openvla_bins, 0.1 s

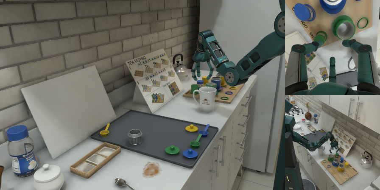R 336 -106 1456, 5 94 33, 8 32 -94, 63, tips 0 -39 153, 34 20 153, -34 20 153. Base. Camera 539, -5 -94 -34

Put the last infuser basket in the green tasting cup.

113 134 116 129 119 124 108 128 128 128 128 128 128 128 128 128 128 128 128
